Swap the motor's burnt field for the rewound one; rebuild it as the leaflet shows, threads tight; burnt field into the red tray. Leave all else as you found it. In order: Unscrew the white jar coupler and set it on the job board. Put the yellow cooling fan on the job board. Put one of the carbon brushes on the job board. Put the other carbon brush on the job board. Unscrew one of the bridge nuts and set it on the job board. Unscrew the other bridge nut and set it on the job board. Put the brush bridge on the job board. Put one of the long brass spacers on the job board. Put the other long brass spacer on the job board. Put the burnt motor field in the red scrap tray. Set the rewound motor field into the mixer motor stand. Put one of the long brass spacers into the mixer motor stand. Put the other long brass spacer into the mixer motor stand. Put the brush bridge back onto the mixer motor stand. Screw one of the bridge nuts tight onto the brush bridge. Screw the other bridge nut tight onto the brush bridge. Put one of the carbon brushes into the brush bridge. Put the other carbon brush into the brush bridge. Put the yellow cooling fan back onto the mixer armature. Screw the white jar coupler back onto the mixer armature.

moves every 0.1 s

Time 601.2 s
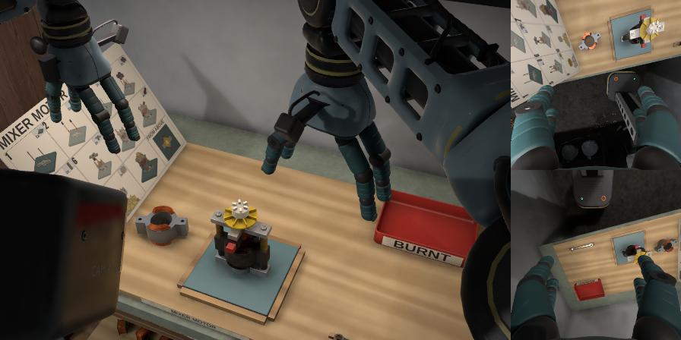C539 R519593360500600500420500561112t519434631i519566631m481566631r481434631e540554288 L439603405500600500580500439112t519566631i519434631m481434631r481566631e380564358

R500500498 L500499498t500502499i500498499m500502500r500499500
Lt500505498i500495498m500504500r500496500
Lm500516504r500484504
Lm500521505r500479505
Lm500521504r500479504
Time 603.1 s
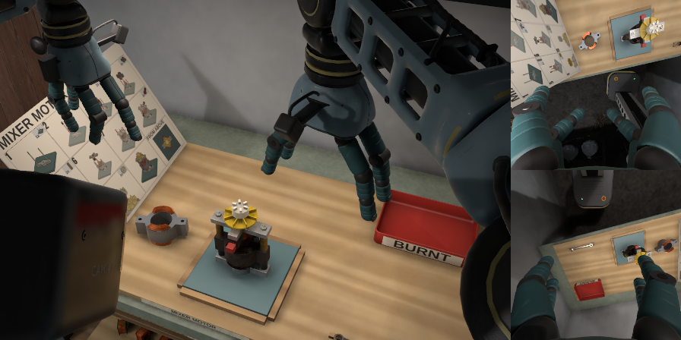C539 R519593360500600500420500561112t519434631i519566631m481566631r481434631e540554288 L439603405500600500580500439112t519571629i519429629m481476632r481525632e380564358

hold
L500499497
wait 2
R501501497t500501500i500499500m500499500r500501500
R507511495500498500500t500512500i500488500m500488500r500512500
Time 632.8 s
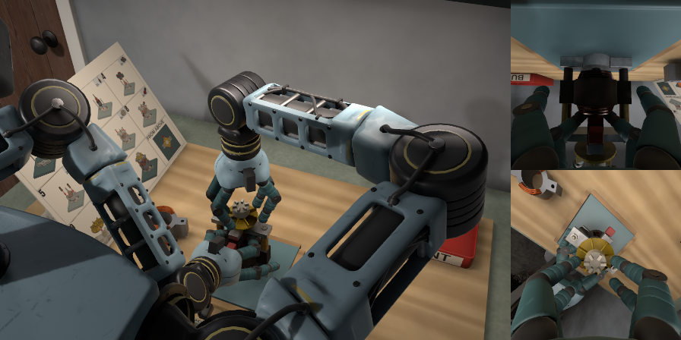C539 R494648402500600500596500528040t518472631i519528631m481528631r481472631e545584347 L491670404536545582408500540112t519564632i519429629m481483631r481517631e428597397

R488500499500571500500e493492505
R491500500500550500500
R495500500500527500500
hold
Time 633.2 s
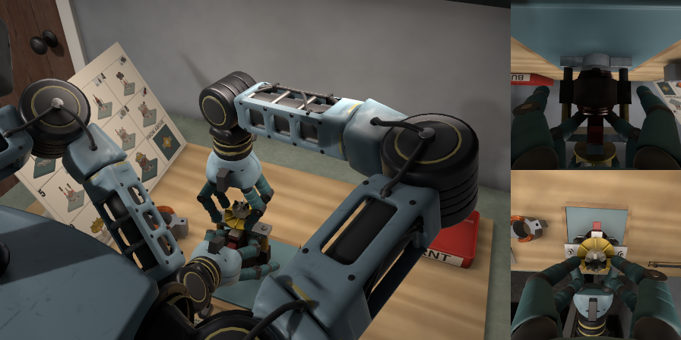C539 R491648402500600500593500464040t518472631i519528631m481528631r481472631e543582349 L491670404536545582408500540112t519564632i519429629m481483631r481517631e428596397

hold
hold
hold
Rt500511500i500489500m500489500r500511500
Rt500503499i500495499m500495499r500505499
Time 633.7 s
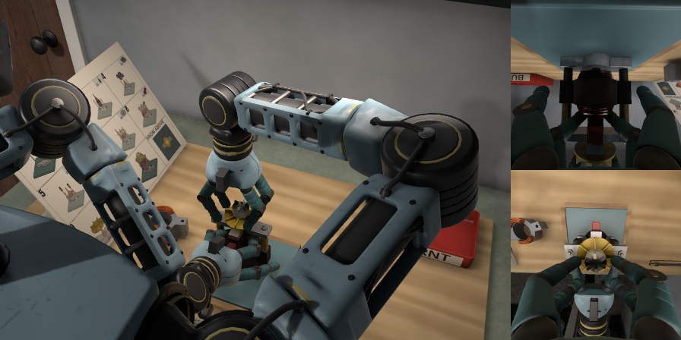C539 R491648402500600500593500463036t518474631i519526631m481526631r481474631e543582349 L491670404536545582408500540112t519564632i519429629m481483631r481517631e428596397

Rt500503500i500497500m500496500r500503500
R500499500500499500500i500495500m500495500r500504500
Rt500499500i500496500
Ri500496500
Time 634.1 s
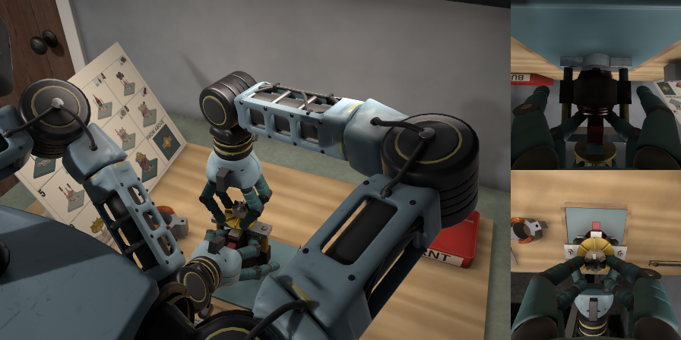C539 R491648402500600500593500464028t518477631i519521631m481519631r481480631e544582349 L491670404536545582408500540112t519564632i519429629m481483631r481517631e428596397

R499500500500499500500t500502500i500497499m500497499
R499500499500495500500t500508498i500489496m500491496r500508497
R502500499500476500500t500513496i500482493m500484493r500515494
R506500499500454500500t500512496i500480492m500484493r500516493
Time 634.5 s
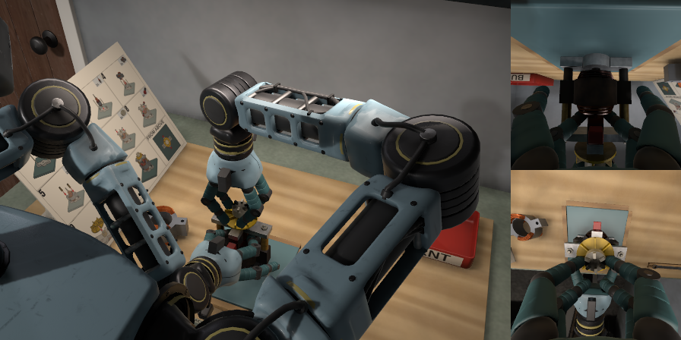C539 R491648402500600500595500468025t518478630i519520631m481513629r481485630e544582348 L491670404536545582408500540112t519564632i519429629m481483631r481517631e428596397

R510500500500437500500t500513496i500479492r500512495e507508495
R511499502500429500500m500494498r500506498e506505495
R510499504500427500500
R509499507500426500500
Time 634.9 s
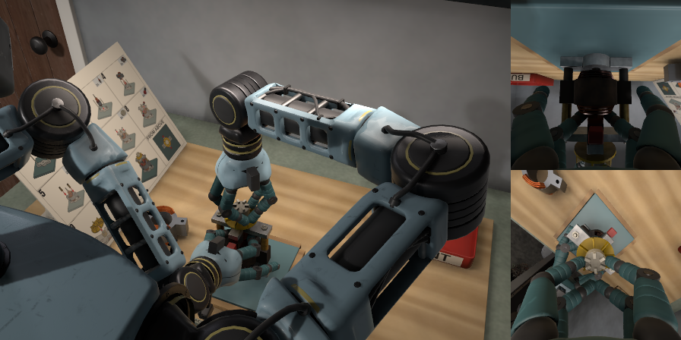C539 R495648403500600500589500546024t518479630i519519631m481505626r481493627e546585347 L491670404536545582408500540112t519564632i519429629m481483631r481517631e428596397

R507500509500425500500
R505500510500425500500e498506504
R503500511500425500500e496505506
R501499511500425500500e495505507
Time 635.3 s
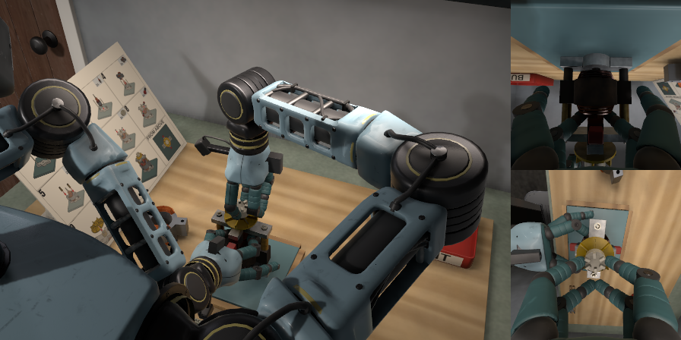C539 R497648406500600500522500598024t518479630i519519631m481505627r481493627e546587348 L491670404536545582408500540112t519564632i519429629m481483631r481517631e428596397

R498499511500425500500e494506508
R496499511500425500500e493504508
R493500510500425500500e492504509
R491499508500425500500e492505509
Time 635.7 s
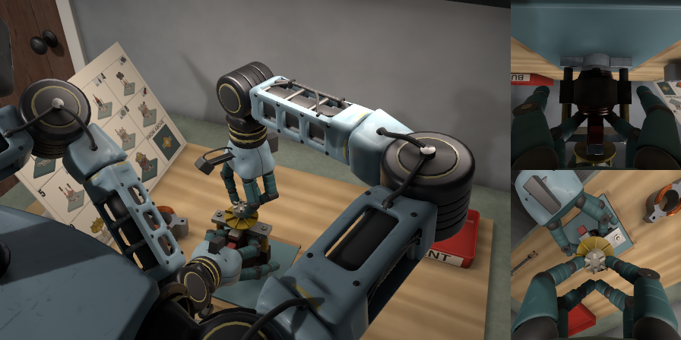C539 R496648410500600499439500579024t518479630i519519631m481505627r481493627e544589350 L491670404536545582408500540112t519564632i519429629m481483631r481517631e428597397

R490499506501425500500e493505508
R489499504501425500500e493503507
R488499502500425500500e494503506
R487499499500425500500e494503506
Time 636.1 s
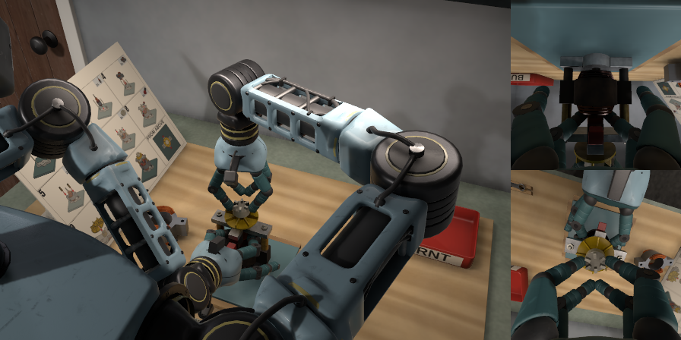C539 R493648411500600500400500504024t518479630i519519631m481505627r481493627e541590353 L491670404536545582408500540112t519564632i519429629m481483631r481517631e428597397

R488500497500425500500e496503504
R489500494500425500500
R491499492500425500500
R493499490500425500500
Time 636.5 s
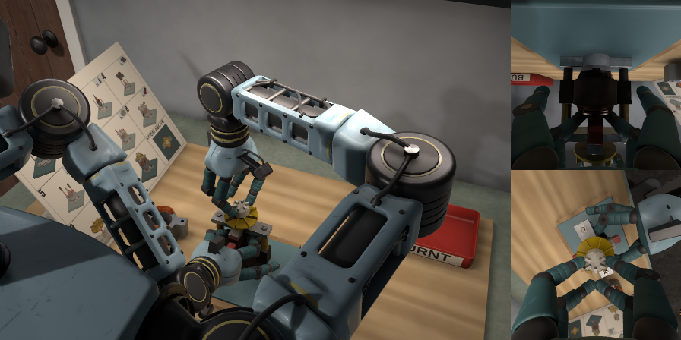C539 R489648410500600500432500426024t518479630i519520631m481505627r481493627e541591354 L491670404536545582408500540112t519564632i519429629m481483631r481517631e428597397

R495499490500425500500e504503497
R497500489500425500500e505502496
R500499488500425500500e506502495
R502499489500429500500e507503494
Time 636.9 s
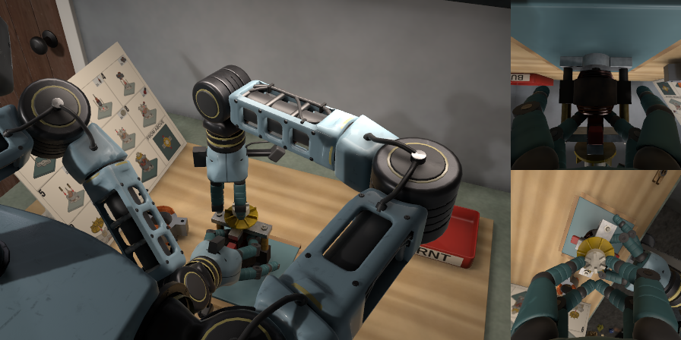C539 R488648406500600500513500401024t518479630i519520631m481505627r481493627e542593353 L491670404536545582408500540112t519564632i519429629m481483631r481517631e428596397

R502500492500449500500e505500495
R501500496500472500500e503501497
hold
hold
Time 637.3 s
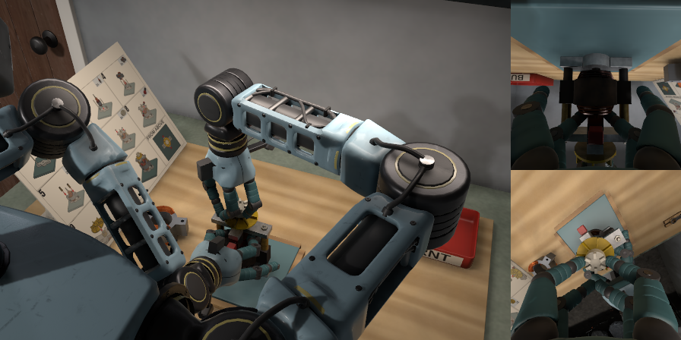C539 R488648404500600500555500416024t518479630i519520631m481505627r481493627e544593351 L491670404536545582408500540112t519564632i519429629m481483631r481517631e428597397

hold
hold
Rt500506499i500490497m500497499r500503499
R499499501500505500500t500501500i500501500m500501500r500501500
R497499504500525500500t500498500i500502500m500502500r500498500
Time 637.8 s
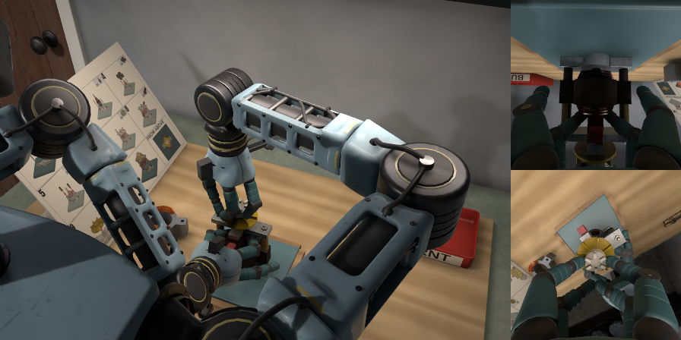C539 R488648404500600500552500415027t518479631i519521631m481506627r481492627e544593351 L491670404536545582408500540112t519564632i519429629m481483631r481517631e428597397

R496500507500547500500t500496500i500504500m500504500r500496500
R497500510500564500500t500491500i500507500m500514502r500487502e493496506
R499500511500571500500t500493500i500507500m500517503r500485503e494496505
R501500511500574500500t500497500i500504500m500516503r500486503e494496505
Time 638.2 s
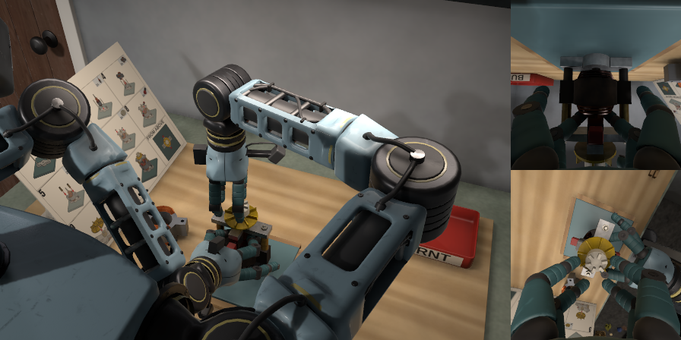C539 R488648408500600500483500401041t518471631i519528631m481519629r481480629e542592353 L491670404536545582408500540112t519564632i519429629m481483631r481517631e428597397

R503500511500575499500i500501500m500511502r500490502e495497504
R506500510500575499500e497496502
R508500508500575500500e499496500
R510500506500575500500m500502501e501495498
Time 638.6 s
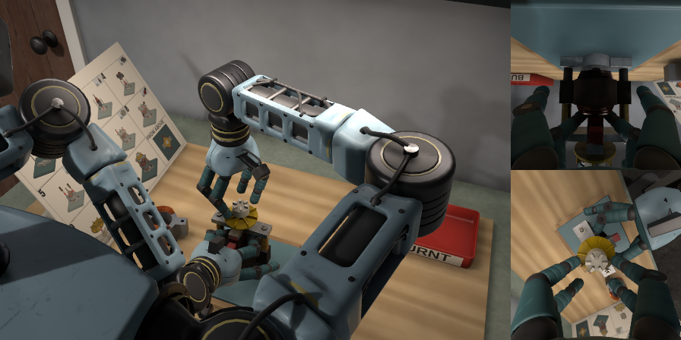C539 R490648411500600500414500450041t518472631i519528631m481527630r481473631e541591354 L491670404536545582408500540112t519564632i519429629m481483631r481517631e428596397

R510499503500575500500r500498501
R511499501500574500500r500499500
R511500499500574500500r500499500
R511500496500575500500e506497494
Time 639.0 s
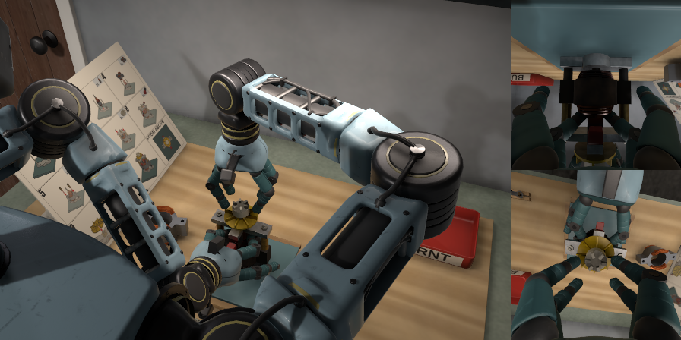C539 R494648411500600500406500533041t518472631i519528631m481528631r481472631e542590352 L491670404536545582408500540112t519564632i519429629m481483631r481517631e428597397

R510500494500575500500e507494492
R508500492500575500500e507494492
R506500490500575500500e507495492
R503500489500575500500e506496493
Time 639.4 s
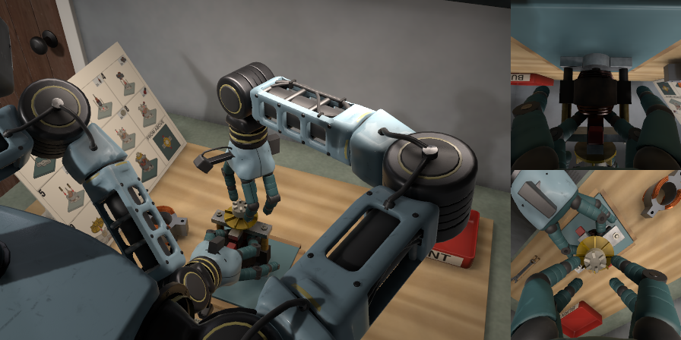C539 R496648409500600500455500589041t518472631i519528631m481528631r481472631e544588350 L491670404536545582408500540112t519564632i519429629m481483631r481517631e428596397

R501499488500575500500e505494493
R499499488500575500500e504494494
R496500488500575500500e503494495
R494500489500575500500e501494497
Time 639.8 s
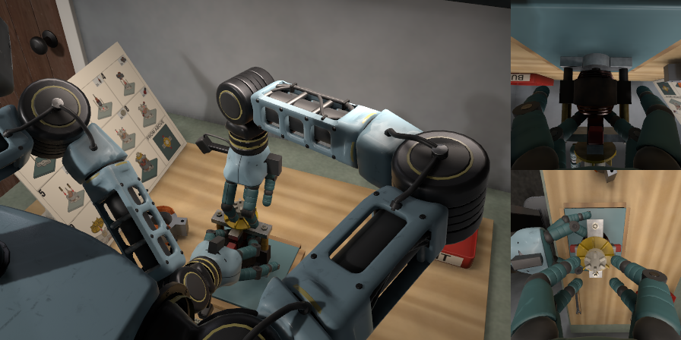C539 R497648405500600500540500592041t518472631i519528631m481528631r481472631e546586347 L491670404536545582408500540112t519564632i519429629m481483631r481517631e428596397

R492500491499575500500e499494499
R490500493499575501500e497494501
R488500495500574500500e496493502
R487500498500574500500e494492504
